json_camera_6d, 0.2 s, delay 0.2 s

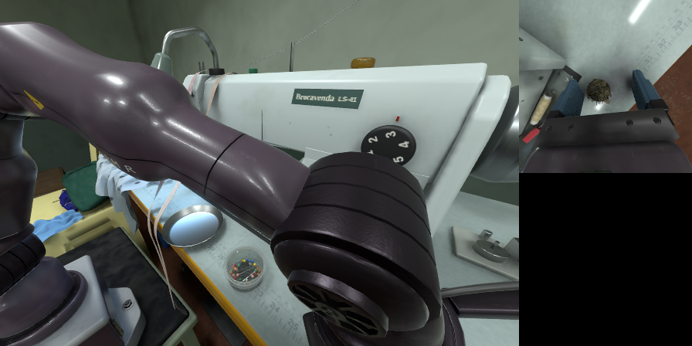R 116 166 150, 44 78 43, 6 46 -89, 78. Camera 236, 0 -89 -46
{"arm": {"position": [0.116, 0.166, 0.150], "rotation": [0.894, -0.422, -0.152, 0.064, 0.456, -0.888], "gripper": 0.078}}

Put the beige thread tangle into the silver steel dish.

{"arm": {"position": [0.116, 0.166, 0.150], "rotation": [0.894, -0.422, -0.152, 0.064, 0.456, -0.888], "gripper": 0.032}}
